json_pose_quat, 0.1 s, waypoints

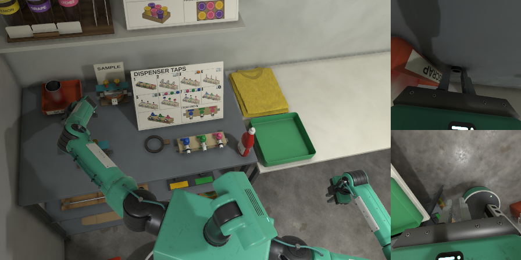R 451 -477 168, -1 0 -100, -95 -30 0, 17. L 513 863 16, -18 68 -71, -97 -26 0, 24. Base. Camera -205 86 1453, 53 6 -85, 28 -96 10
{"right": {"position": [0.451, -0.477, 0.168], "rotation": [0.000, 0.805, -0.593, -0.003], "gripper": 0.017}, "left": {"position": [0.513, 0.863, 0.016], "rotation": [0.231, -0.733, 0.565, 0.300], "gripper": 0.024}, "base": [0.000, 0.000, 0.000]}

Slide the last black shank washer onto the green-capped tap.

{"right": {"position": [0.451, -0.478, 0.168], "rotation": [0.000, 0.805, -0.593, -0.004]}, "left": {"position": [0.516, 0.854, 0.046], "rotation": [0.233, -0.730, 0.569, 0.298], "gripper": 0.015}}
